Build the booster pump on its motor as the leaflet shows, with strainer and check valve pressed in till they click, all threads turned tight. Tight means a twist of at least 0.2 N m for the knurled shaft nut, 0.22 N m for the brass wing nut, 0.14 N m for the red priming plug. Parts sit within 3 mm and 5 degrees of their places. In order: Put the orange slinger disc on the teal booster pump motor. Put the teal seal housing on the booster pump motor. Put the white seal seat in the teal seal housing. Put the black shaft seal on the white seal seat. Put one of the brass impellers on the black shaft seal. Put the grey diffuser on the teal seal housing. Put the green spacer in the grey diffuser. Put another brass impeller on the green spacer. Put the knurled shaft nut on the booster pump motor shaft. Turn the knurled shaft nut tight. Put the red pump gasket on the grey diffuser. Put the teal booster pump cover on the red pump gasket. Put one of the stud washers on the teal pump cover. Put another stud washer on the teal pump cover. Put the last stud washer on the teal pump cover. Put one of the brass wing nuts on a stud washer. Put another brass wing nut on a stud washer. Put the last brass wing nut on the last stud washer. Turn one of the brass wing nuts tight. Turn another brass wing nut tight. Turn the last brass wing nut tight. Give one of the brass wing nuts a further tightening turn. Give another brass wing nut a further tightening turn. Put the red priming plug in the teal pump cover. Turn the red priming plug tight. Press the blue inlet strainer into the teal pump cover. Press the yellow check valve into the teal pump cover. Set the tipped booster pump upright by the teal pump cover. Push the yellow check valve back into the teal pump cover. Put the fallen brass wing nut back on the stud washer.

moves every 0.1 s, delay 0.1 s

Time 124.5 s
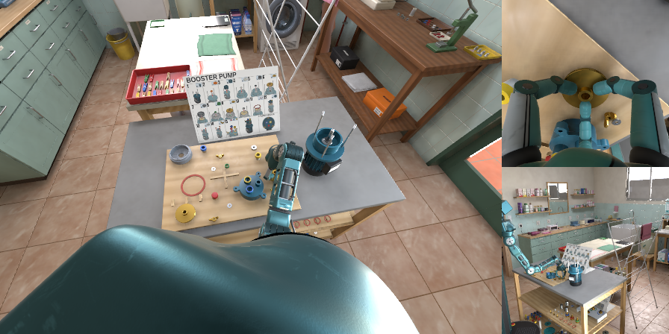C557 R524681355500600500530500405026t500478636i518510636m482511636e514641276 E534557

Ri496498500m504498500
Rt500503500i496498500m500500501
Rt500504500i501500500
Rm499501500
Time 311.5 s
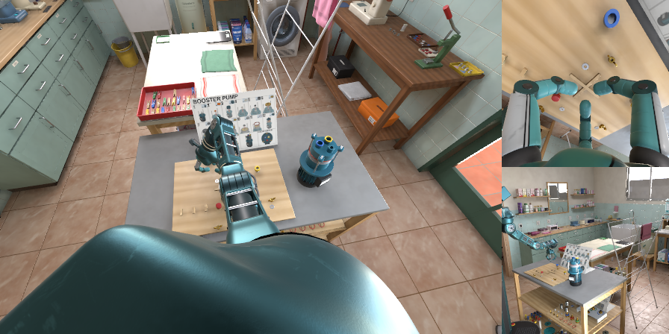C557 R455682360500600500591500540028t500478637i519511636m481511637e488617304 E534557

R500521500e500519501
R500518500e500519500
R500518500e500520500
R500519500e500521500
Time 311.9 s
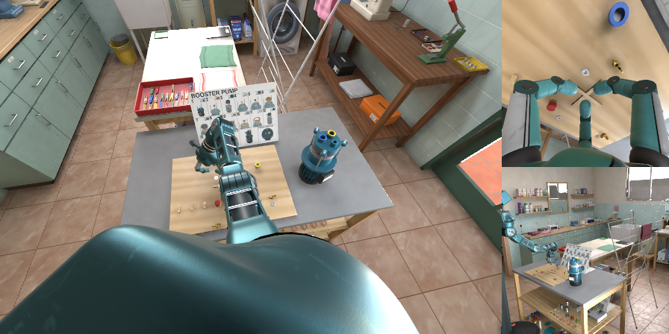C557 R455683361500600500592500540028t500478637i519511636m481511637e488617304 E534557

R500521500e500521500
R500521500e500521500
R500518500e500521500
R500512500e500521499
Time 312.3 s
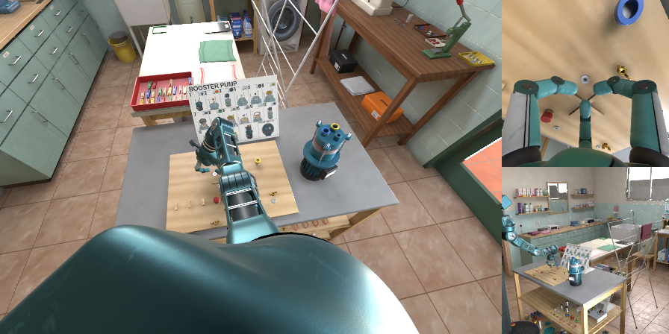C557 R455683361500600500592500540028t500478637i519511636m481511637e488617304 E534557

hold
R500501500
hold
hold
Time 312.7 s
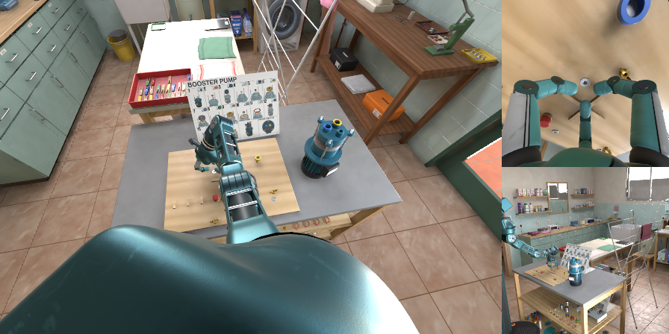C557 R455681361500600500592500540028t500478637i519511636m481511637e488618304 E534557

hold
R500510500
R500520499
R500521499
